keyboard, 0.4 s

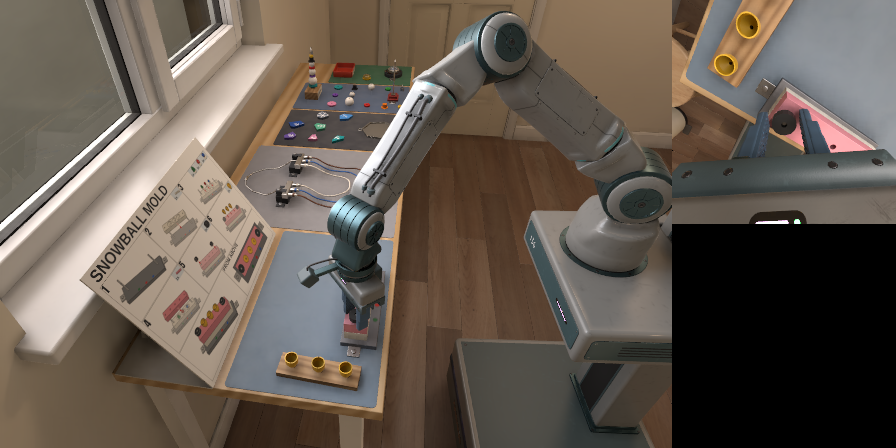R 19 667 528, 0 100 0, -50 0 86, 34. Base. Camera 740, -2 64 76, 100 3 0

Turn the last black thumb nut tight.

> w1 e11 x21
